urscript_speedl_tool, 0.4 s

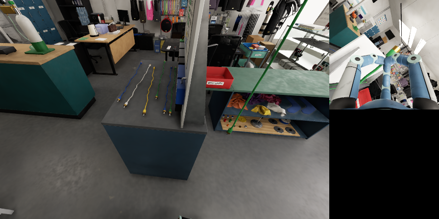R 271 -119 338, -71 -16 68, 65 -51 56, 0, tips 0 -6 134, 7 4 128, -4 10 135. Base. Head 12 44. Camera 543, 0 69 72, 100 0 0

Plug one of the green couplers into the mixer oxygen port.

speedl(in_tool([0.000, 0.000, 0.000, 0.00, 0.00, 0.00]), a=5)
rq_move(228)
set_thumb([0.000, 0.000, 0.000])
set_index([0.000, 0.000, 0.000])
set_middle([0.000, 0.000, 0.000])
set_base([-0.079, 0.139, -0.216])
set_head([0.00, 0.00])
